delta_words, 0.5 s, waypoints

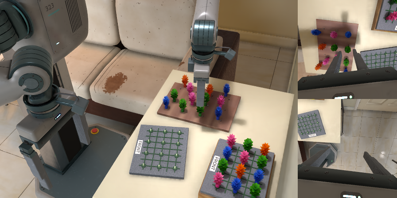R -231 597 477, 0 100 1, -48 1 -88, 128. L 126 771 862, 0 100 1, -16 0 -99, 42. Base. Camera 867, -5 66 75, 100 7 0

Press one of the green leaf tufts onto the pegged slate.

R left 2 up 1 near 5 tipaway 0 L left 1 down 6 tipaway 0 B500500500
